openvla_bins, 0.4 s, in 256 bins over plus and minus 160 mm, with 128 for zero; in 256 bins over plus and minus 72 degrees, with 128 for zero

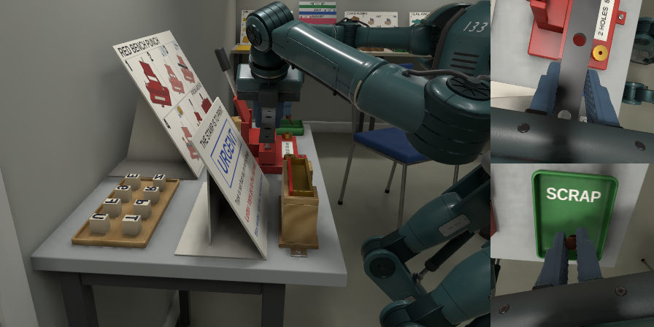R 113 -149 1116, -1 92 38, -25 -37 89, 11. L 45 -84 782, 3 61 79, 100 4 -7, 27. Base. Camera 1126, 1 -93 -38

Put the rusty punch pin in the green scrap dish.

128 135 131 128 128 128 0 128 128 128 128 128 128 35 128 128 128
